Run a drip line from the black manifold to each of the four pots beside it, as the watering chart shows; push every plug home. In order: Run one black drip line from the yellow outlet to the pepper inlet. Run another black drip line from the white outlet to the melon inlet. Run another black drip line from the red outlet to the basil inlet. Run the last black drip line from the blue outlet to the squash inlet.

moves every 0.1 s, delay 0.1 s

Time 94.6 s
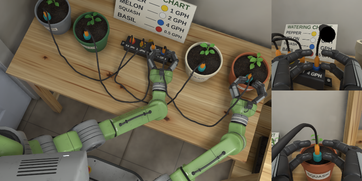C574 R608813351533496594594502467026t518479630i518521630m482521631r482480631e523824250 L529837391512499599599499488019t519518631i518482631m482483630r482518631e457809296

hold
hold
R497498496 L499499498t500496500i500504500m500504500r500496500
R496498493 L498499497t500495500i500505500m500505500r500495500
R496499491 L498499496i500505500m500505500r500495500
R495500490 L498499495t500496500i500505500m500505500r500495500
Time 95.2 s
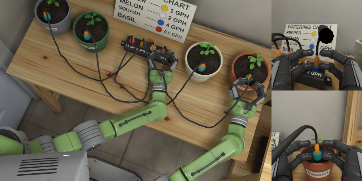C574 R608813349533496594594502467026t518479630i518521630m482521631r482480631e522824249 L529837390512499599599499488012t519514631i518486631m482486631r482514631e457809296

R496499491 L498499490500500501500t500497500i500505500m500505500r500495500
R497497492 L497499484500500503500t500497500i500505500m500505500r500495500
R497497491 L496497481501500507500t500496500i500505500m500505500r500495500
R497497490499499499500 L496495481502500511500t500496500i500505500m500505500r500495500
R497496490497499498500 L497491484504501514500t500496500
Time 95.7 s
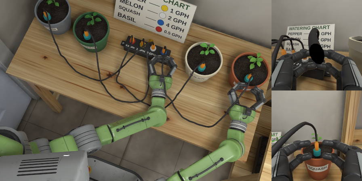C574 R606813344533496594594501467026t518479630i518521630m482521631r482480631e520825247 L528837383513499599599507487000t519508631i518493631m482493631r482507631e454810292

R497495489496499497500 L497487488506503517500t500498498i500504498m500504498r500495497
R497494490495499497500 L497484492508504520500t500496497i500507496m500508496r500492495
R497494490494499496500 L497481495510505522500t500490492i500516489m500517488r500483488
R497493490494499496500 L498479498512506523500t500483487i500525480m500526479r500474479
R497493490493498496500 L498478499513506523500t500481484i500528475m500529473r500471473
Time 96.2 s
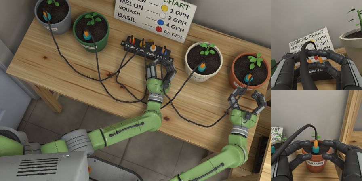C574 R605810339531503595595493469026t518479630i518521630m482521631r482480631e518824245 L528829378521492597589544484000t519506630i518496630m482495631r482506631e447810288

R498493490492498495500 L497474499515505522500i500527476m500529474r500471474
R498492490492499495500 L497469499516507520500m500528475
R497490490491499494500 L497458498516513511500
R497490490490498494500 L495448497515519501500
R497489490490498494500 L494447495511524497500
